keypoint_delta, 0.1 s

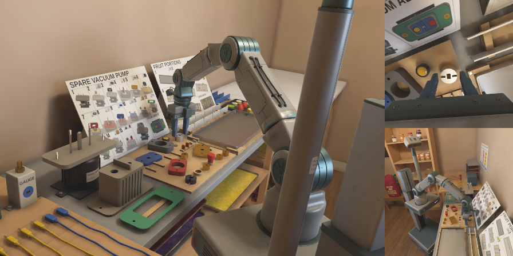R -5 520 1309, 0 100 1, 72 0 69, 46. Base. Camera 563, 3 35 93, 100 -9 0

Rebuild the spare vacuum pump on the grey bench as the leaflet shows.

R500512500500500500499500501 B500500500
